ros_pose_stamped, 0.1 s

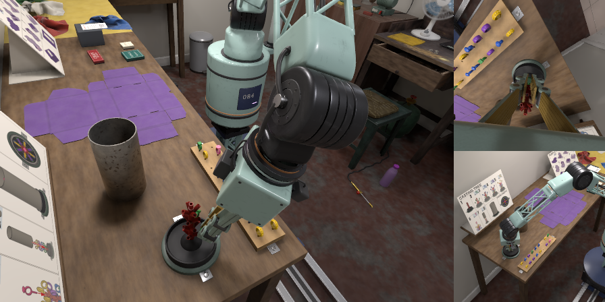R 774 -546 92, -24 -24 -94, 70 -71 0, 9. Base. Camera 1030 -700 579, -61 42 -67, 49 87 8
pose: {position: {x: 0.7740, y: -0.5456, z: 0.0918}, orientation: {x: 0.911, y: 0.375, z: -0.160, w: 0.065}}
gripper: {position: 0.0088}
base: {forward: 0.0000, left: 0.0000, turn_left: 0.000}

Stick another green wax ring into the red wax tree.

pose: {position: {x: 0.7723, y: -0.5469, z: 0.0898}, orientation: {x: 0.911, y: 0.375, z: -0.160, w: 0.066}}
gripper: {position: 0.0261}
base: {forward: 0.0001, left: 0.0000, turn_left: 0.000}
